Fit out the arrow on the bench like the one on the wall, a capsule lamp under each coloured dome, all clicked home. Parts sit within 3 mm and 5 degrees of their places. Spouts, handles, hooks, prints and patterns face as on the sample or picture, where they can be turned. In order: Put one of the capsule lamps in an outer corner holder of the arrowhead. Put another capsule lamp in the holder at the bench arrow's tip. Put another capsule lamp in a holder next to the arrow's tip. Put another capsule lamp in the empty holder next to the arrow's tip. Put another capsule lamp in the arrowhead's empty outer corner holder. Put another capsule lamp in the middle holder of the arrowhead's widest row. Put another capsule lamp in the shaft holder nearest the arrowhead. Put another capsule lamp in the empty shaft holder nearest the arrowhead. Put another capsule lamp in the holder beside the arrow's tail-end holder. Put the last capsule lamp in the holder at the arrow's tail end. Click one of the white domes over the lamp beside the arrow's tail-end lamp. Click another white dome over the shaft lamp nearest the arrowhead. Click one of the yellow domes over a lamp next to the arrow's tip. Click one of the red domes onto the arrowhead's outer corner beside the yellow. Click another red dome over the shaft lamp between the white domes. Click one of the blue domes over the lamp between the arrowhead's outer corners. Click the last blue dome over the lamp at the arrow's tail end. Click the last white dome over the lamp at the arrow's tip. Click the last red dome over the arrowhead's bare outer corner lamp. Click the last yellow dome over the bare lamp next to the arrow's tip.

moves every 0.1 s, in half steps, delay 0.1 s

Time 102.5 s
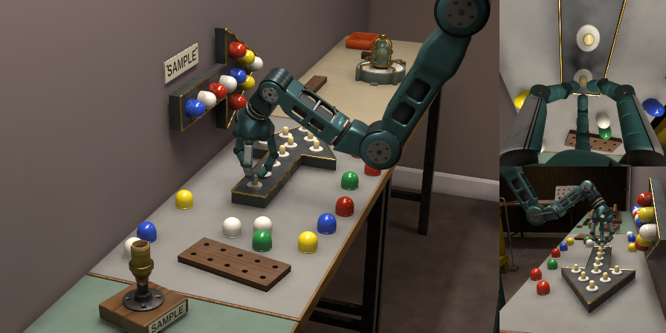C523 R500700699500600500572500431027t500479652i519511652m481511652e571670672

R479498425500484500500t500483501i515508501m485508501
R475498415500482500500
R476500409500480500500
R474500408500478500500t500498500
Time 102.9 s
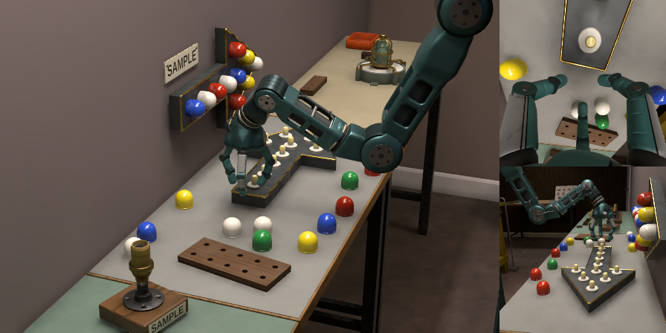C523 R495699681500600501581501441059t500462653i533519653m467519653e569670666

R476502409499480499500
R479506422499482499500
R484510437499484501500
R487512455499488501500
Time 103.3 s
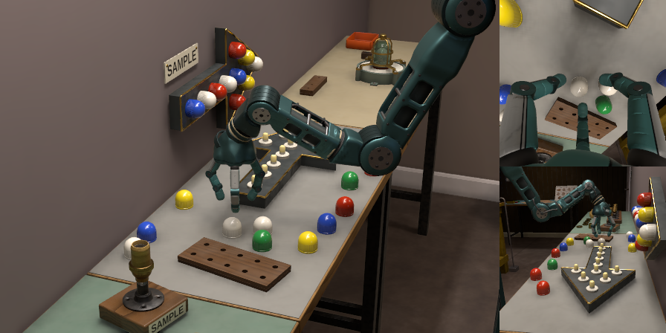C523 R491700666501600501588500452060t500461652i533519653m467519653e567668662

R492514470500492500500
R495510486
R499506496
hold
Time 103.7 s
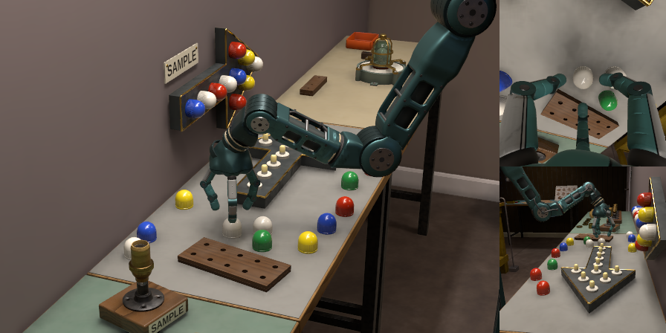C523 R489702660500600501590500456060t500461652i533519653m467519653e566668659

R501502501
hold
hold
R499516501t500503500i497498500m503498500
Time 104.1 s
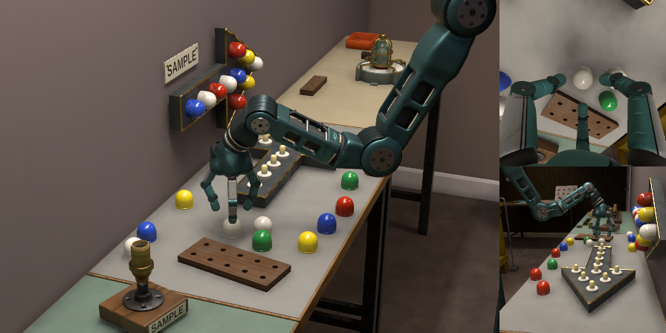C523 R489703660500600501590500456060t500461652i533519653m467519653e566668659

R497532503t500505500i495497500m505497500
R500540503t500505500
R500538500t500505500i495497500m505497500
R500530500t500505500i495497500m505497500
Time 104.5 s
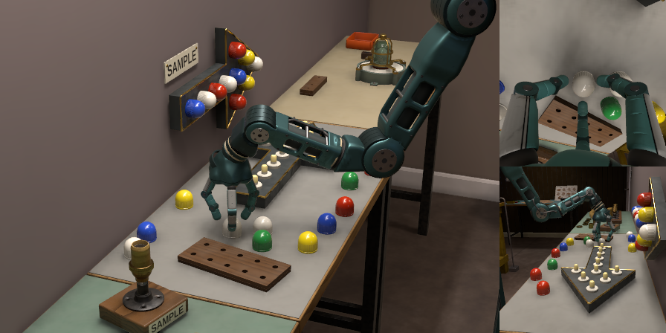C523 R489709660500600501590500456051t500466652i529517653m471517653e568669660

R500518500t500505500m505497500
R501508501t500505500i495497500m505497500
Rt500505500i495497500m505497500
Rt500505500i499500500m501499500
